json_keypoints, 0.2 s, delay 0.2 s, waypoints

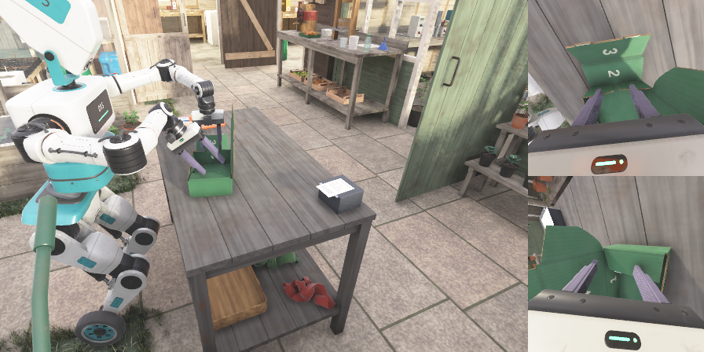R 513 -83 115, 59 -1 -81, -80 18 -58, 84. L 504 126 84, 2 -1 -100, 100 -1 2, 63. Base. Camera 581 -1070 689, 11 84 -54, 99 -13 1
{"right": {"points": [442.3, -82.1, 212.6, 554.0, -92.5, 145.5, 471.3, -74.0, 85.3]}, "left": {"points": [501.9, 127.3, 203.5, 545.6, 126.0, 84.2, 462.1, 126.5, 82.8]}, "base": [0.0, 0.0, 0.000]}

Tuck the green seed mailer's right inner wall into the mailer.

{"right": {"points": [443.6, -81.5, 182.2, 555.6, -89.8, 114.9, 471.9, -72.8, 54.7]}, "left": {"points": [503.6, 127.8, 192.5, 546.1, 127.7, 72.5, 461.4, 128.0, 72.4]}, "base": [-0.2, 0.0, 0.000]}
